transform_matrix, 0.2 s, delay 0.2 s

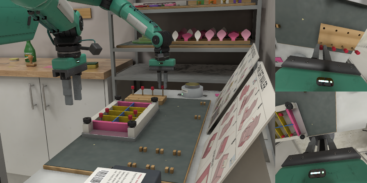R 361 -59 999, 0 0 -100, 0 -100 0, 40. L 485 509 904, 0 0 -100, -100 0 0, 13. Base. Camera 800 -799 1231, -31 92 -25, 95 31 -4
right matrix: 1.000 0.000 -0.001 0.361 0.000 -1.000 0.004 -0.059 -0.001 -0.004 -1.000 0.999; gripper: 0.040
left matrix: -0.003 -1.000 0.002 0.485 -1.000 0.002 -0.003 0.509 0.003 -0.002 -1.000 0.904; gripper: 0.013
base: 0.000 0.000 0.000

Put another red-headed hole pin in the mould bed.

right matrix: 1.000 0.000 -0.001 0.360 0.000 -1.000 0.004 -0.059 -0.001 -0.004 -1.000 0.999
left matrix: -0.002 -1.000 0.004 0.482 -1.000 0.002 -0.003 0.477 0.003 -0.004 -1.000 0.960; gripper: 0.010
